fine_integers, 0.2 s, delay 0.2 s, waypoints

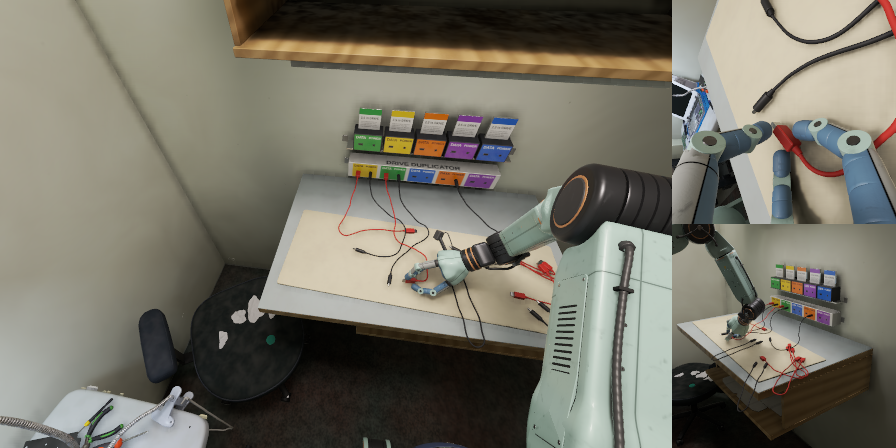R 464 56 844, -10 76 -65, 9 -64 -76, 25, tips 0 -22 147, 18 8 146, -18 8 146. Base. Head 8 50. Camera 46 221 1555, 64 9 -76, 14 -99 0
46441,5559,84361,-22697,-1512,683,2456,0,-2154,14679,1801,765,14588,-1819,766,14578,0,0,0,1411,8713

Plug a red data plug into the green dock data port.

46427,5616,84058,-22704,-1327,617,783,0,-2054,14679,400,216,14287,-420,217,14278,-21,66,1,1406,8716
